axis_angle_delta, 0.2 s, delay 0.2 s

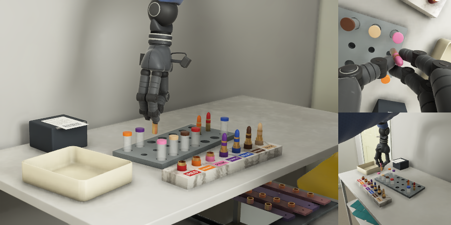R 780 64 126, -1 16 -99, -9 98 16, 0, tips 0 -10 175, 15 16 178, -15 0 174. Camera 67 1276 472, 47 -85 -24, -87 -49 2

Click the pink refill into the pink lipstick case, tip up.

position: -9.6 -1.0 -0.3; rotation: 0.49 0.87 -0.01 1.6; thumb: 0.0 2.1 -1.1; index: 0.0 -2.4 -1.1; middle: 0.0 -0.9 -0.5
